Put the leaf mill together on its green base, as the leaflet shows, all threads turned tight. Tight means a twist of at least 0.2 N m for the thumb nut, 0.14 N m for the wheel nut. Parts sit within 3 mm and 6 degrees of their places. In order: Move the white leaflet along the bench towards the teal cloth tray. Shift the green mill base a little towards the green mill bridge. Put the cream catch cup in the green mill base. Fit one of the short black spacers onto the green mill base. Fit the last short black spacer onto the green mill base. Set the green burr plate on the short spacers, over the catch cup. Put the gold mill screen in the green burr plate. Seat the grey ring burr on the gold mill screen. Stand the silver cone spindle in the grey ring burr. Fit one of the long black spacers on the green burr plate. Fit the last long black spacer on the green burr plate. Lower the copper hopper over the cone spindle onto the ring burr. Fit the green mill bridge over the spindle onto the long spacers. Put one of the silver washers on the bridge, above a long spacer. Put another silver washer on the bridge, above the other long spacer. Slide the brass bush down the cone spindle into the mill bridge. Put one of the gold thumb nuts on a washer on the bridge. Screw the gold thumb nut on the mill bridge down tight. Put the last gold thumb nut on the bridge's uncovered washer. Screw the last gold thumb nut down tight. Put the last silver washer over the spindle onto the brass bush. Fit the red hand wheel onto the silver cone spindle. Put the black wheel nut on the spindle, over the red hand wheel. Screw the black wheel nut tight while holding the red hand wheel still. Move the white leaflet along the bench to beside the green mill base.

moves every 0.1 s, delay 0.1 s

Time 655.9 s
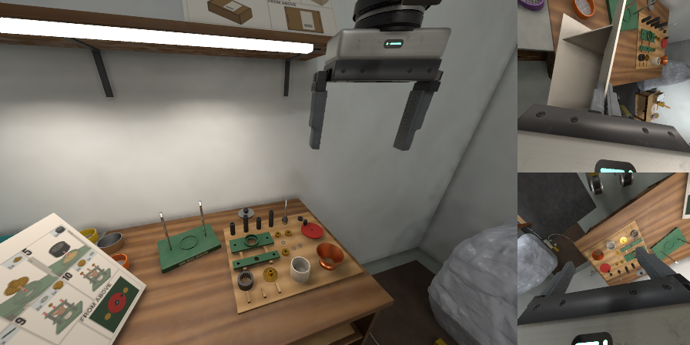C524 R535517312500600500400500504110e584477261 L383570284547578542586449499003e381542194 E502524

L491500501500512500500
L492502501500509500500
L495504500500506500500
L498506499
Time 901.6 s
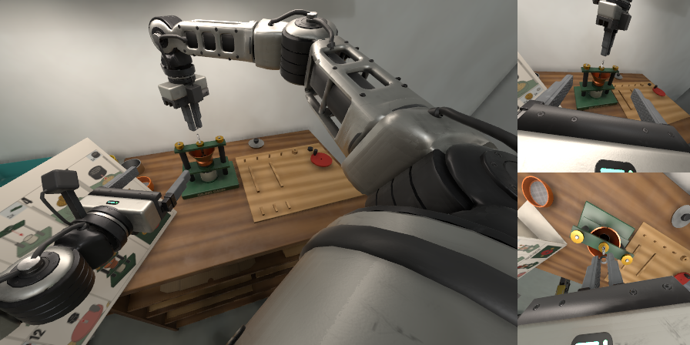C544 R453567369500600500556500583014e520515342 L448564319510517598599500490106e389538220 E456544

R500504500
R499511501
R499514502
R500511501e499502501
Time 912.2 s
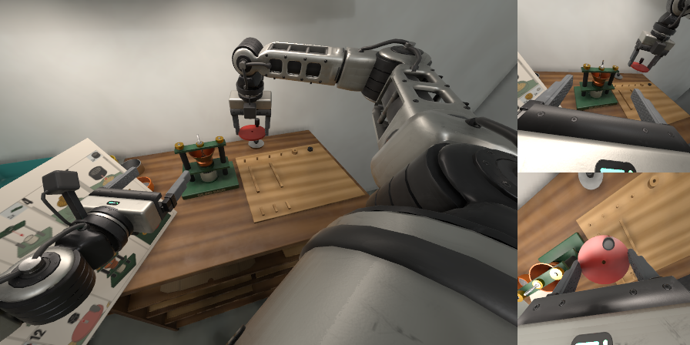C544 R492575375501598517600500493081e562524341 L448565319510517598599500490106e389538220 E456544

R463485490500517500500
R463486490500518500500e462488504
R464488489500518500500
R464490489500517500500
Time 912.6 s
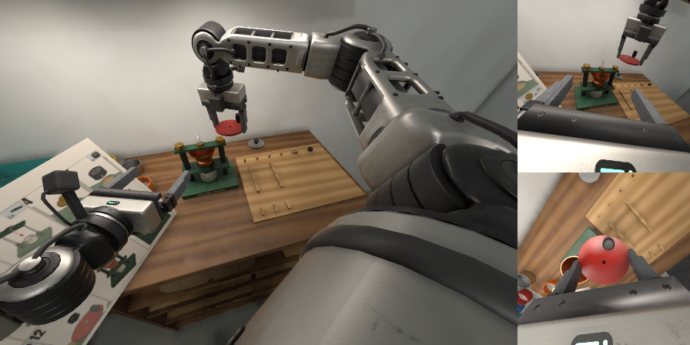C544 R476568371506598516594500466081e545520344 L448565319510517598599500490106e389538220 E456544

R464493490500517501500
R464494490501517501500
R463494489500517500500
R463494489500517500500
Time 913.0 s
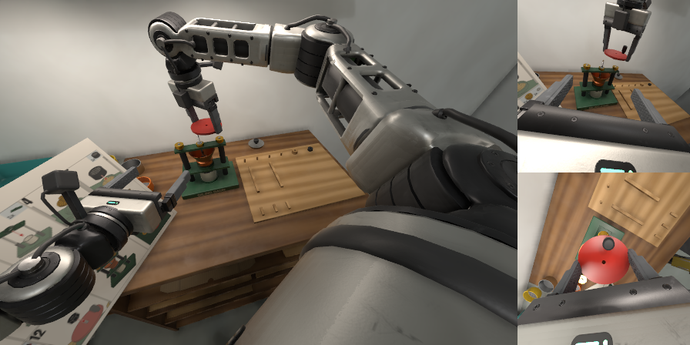C544 R460565366510598514582500443081e527517343 L448565319510517598599500490106e389538220 E456544

R464495490500517500500
R466497490501516500500
R477504493501511500500
R488510497500505500500
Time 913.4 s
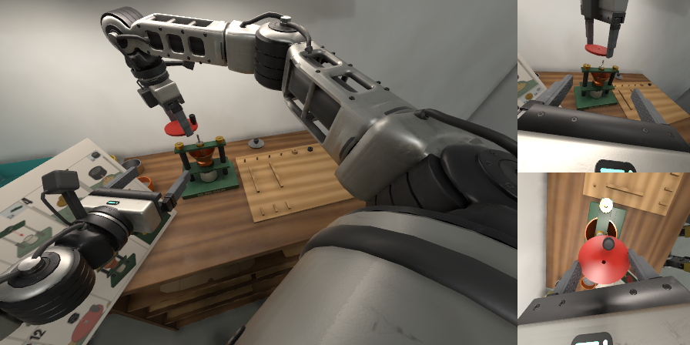C544 R445564361514598511565500424081e509516338 L448565319510517598599500490106e389538220 E456544

R496508500500502501500
hold
hold
hold
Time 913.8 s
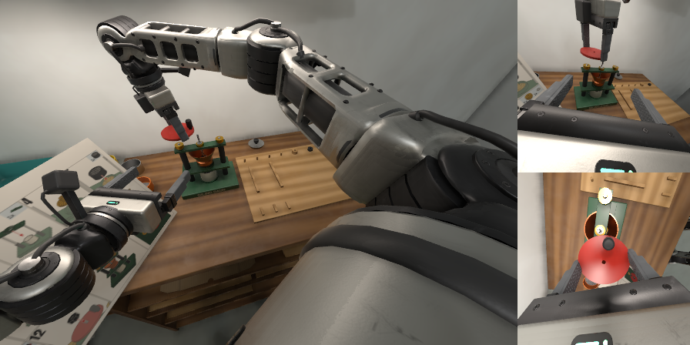C544 R443566361513598511563500422081e506518337 L448565319510517598599500490106e389538220 E456544

hold
hold
R501499500
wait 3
R504500503
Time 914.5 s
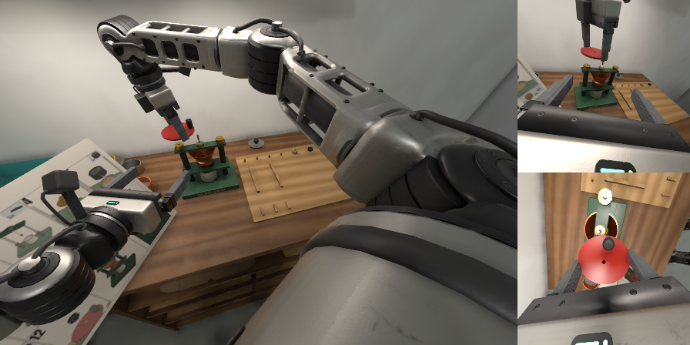C544 R443566361513598511563500422081e506517337 L448565319510517598599500490106e389538220 E456544

R508501506
R512501510
R515502513500499499500
R517503513
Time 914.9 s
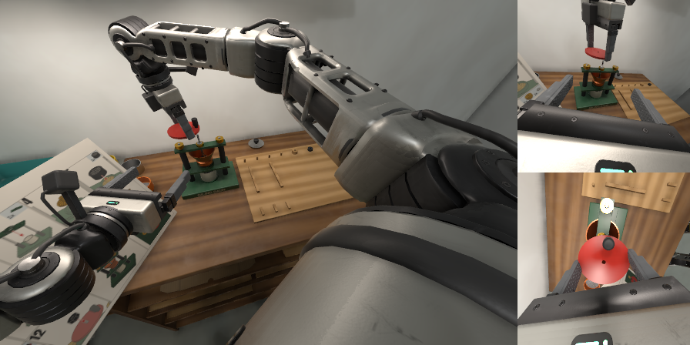C544 R447567364513598511563500422081e509518338 L448565319510517598599500490106e389538220 E456544

R515503512500499500500
R510505508
R505507504
R502506501
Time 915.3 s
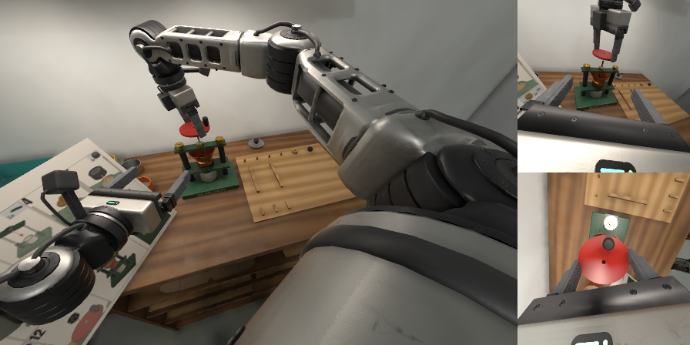C544 R453569369513598511564500423081e514519341 L448565319510517598599500490106e389538220 E456544

R500504500
R500503500
hold
hold
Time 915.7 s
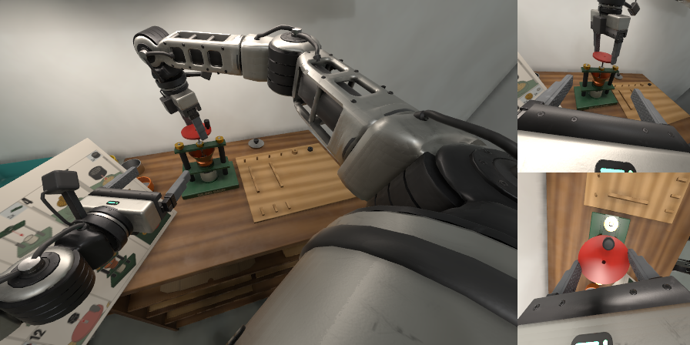C544 R453571369513598511564500423081e514520341 L448565319510517598599500490106e389538220 E456544

hold
R500506500
R501513500
R501514500
R501510500
